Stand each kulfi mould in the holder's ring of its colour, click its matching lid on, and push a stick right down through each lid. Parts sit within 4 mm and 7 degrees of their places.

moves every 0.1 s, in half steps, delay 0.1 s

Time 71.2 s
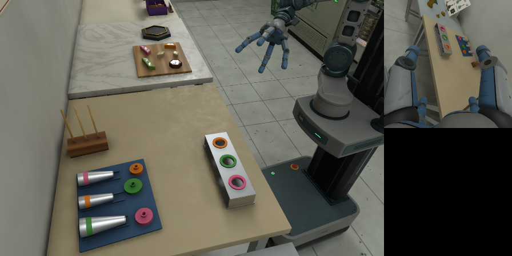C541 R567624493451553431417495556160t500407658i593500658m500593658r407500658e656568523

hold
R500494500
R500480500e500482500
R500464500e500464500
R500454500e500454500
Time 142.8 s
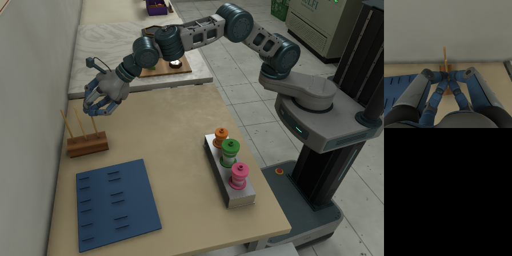C541 R421639431428568486533551579006t500489658i514500657m500514657r488500657e533582468

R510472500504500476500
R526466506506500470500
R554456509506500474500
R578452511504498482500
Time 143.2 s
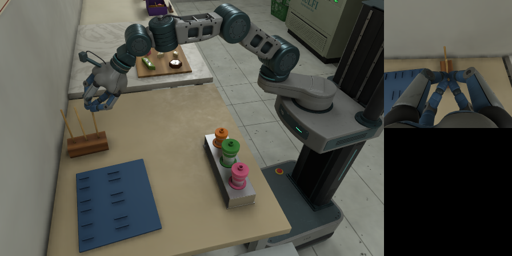C541 R423634431440579488540543581005t500489657i514500656m500513657r488500657e530582465

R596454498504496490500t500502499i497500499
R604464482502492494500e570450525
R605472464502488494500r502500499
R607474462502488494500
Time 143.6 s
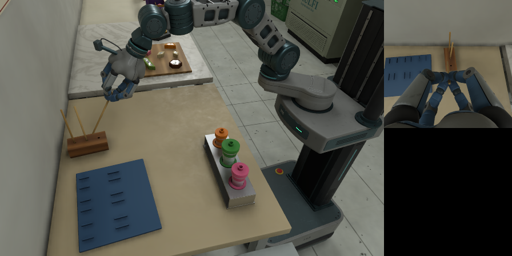C541 R442625431447584488541538583003t500491657i513500656m500513656r491500656e542571469

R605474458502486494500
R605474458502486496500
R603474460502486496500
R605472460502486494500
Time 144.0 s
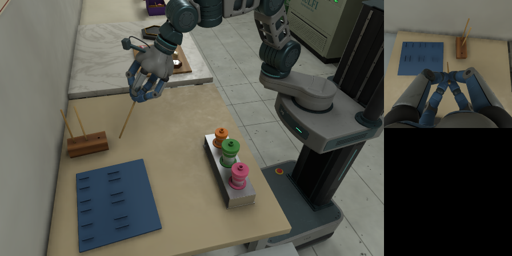C541 R464619422451585484533536587003t500491657i513500656m500513656r491500656e556563472

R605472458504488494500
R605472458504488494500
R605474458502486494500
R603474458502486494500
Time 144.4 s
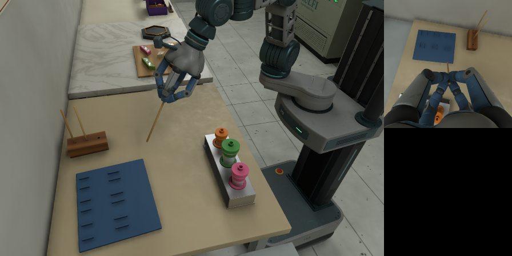C541 R486613414455587481526533591003t500491657i513500656m500513656r491500656e568557475

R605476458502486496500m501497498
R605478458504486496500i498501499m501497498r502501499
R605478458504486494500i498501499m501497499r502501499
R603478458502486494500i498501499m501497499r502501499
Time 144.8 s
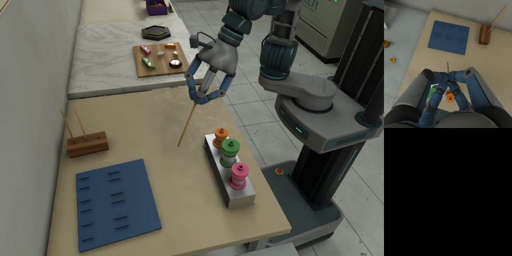C541 R509608406459589478517532593003t500491657i513500656m500513656r491500656e575554478

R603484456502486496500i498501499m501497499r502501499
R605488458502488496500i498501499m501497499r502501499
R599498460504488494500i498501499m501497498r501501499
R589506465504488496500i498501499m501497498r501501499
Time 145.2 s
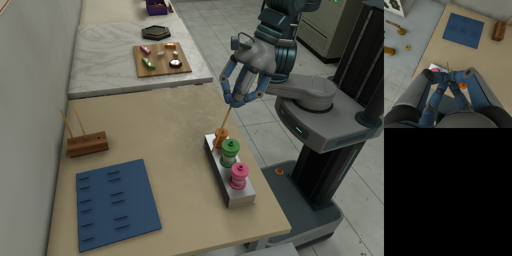C541 R531605397464590475509530595003t500491657i513500656m500513656r491500656e578553477

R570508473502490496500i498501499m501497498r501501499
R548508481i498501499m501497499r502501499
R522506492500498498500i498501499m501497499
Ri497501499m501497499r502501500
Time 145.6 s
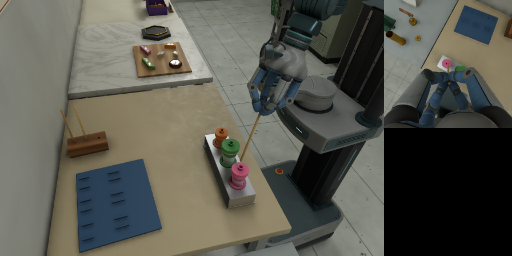C541 R547606391468591474503529596003t500491657i513500656m500513656r490500656e579553474

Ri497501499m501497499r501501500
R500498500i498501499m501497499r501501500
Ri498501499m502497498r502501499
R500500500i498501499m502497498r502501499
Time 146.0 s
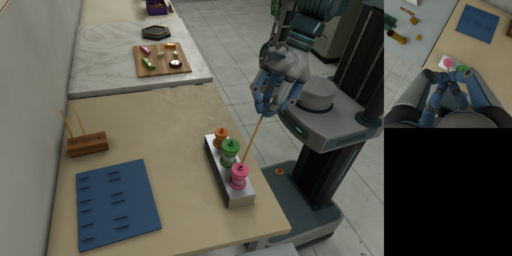C541 R547606390469591474503529596003t500491657i513500656m500513657r490500657e579553474

Ri498501499m502497498r502501499
R500508502i498501499m502497499r502501499
R502516504i498501499m502497499r502501499
R504518506i498501499m502497499r502501499
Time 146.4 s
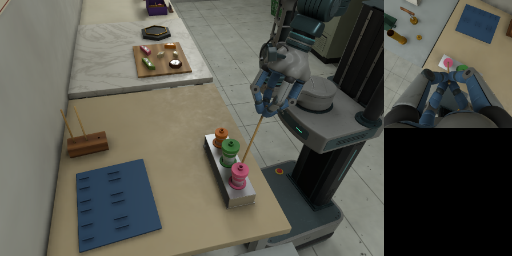C541 R547607391469591474503529596003t500491657i513500656m500513656r490500656e579553474

R504516506i498501499m502497498r502501499
R502510502i498501499m502497498r502501499
Ri498501499m502497498r502501499
Ri498501499m502497499r502501499
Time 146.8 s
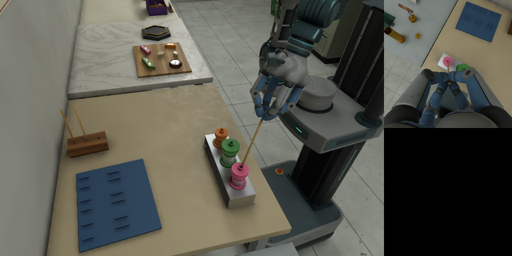C541 R548610391469591474503529596003t500491657i513500656m500513656r490500656e579553476

Ri498501499m502497499r502501499
Ri498501499m502497499r502501499
R498498496i498501499m502497499r502501499
R496498492i498501499m502497498r502501499
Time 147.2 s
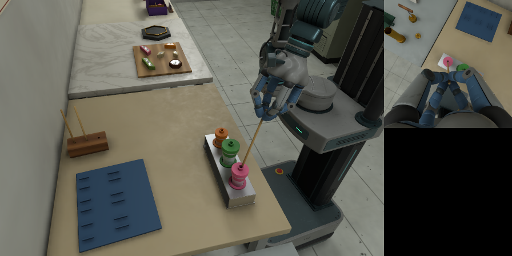C541 R548610391469591474503529596003t500491657i513500656m500513656r490500656e579553476

R496498494i498501499m502497498r502501499
Ri498501499m502497498r502501499
Ri498501499m502497499r502501499
Ri498501499m502497499r502501499
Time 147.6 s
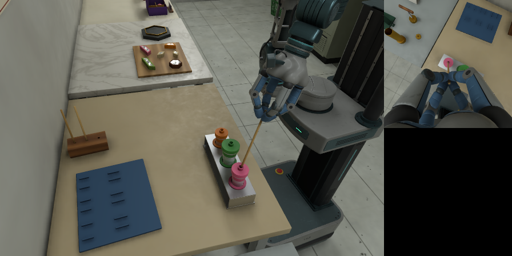C541 R547610390469591474503529596003t500491657i513500656m500513656r490500656e579553475

R500502500i498501499m502497499r502501499
R498508498i498501499m502497499r502501499
R498512498i498501499m502497498r502502499
R498512496i498501499m502497498r502502499
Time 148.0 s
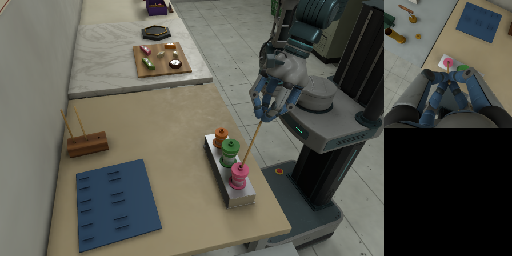C541 R547610390469591474503529596003t500491657i513500656m500513656r490500656e579553475

R496510496i498501499m502497498r502502499
R492506494i498501499m502497499r502501499
R486502490i498501499m502497499r502501499
R478498484i498501499m502498499r502501499
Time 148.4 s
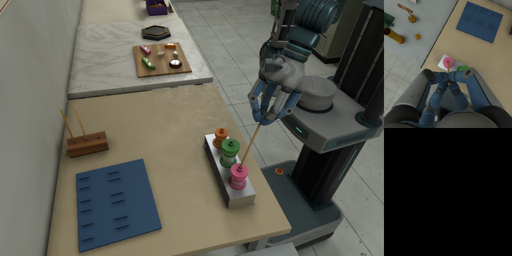C541 R546612389469591474503529596003t500491657i513500656m500512656r491500656e579553474

R472496478i498501499m502497499r502501499
R466496473i498501499m502498499r502501499
R462498471i497501499m502498499r501501499
R464502473i497501499m502498499r501501499
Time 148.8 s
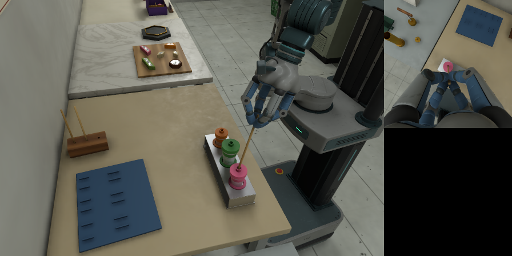C541 R541611385469591474503528596003t500491657i513500656m500512656r491500656e578554469

R468502477i497501499m502498500r501501500
R480500484i497501499m502498500r501501500
R492496494i496501498m502498499r501501500
R500496500i496501498m502498499r501502499
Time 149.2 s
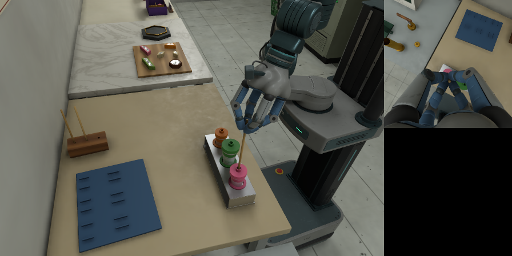C541 R535611380469591474503528596003t500490657i514500657m500513657r491500656e576555464

Ri496501498m502497498r501502499
Ri496501498m502497498r501502499
Ri496501498m502497499r501502500
R500502500t500504498i493501496m502494497r504502498
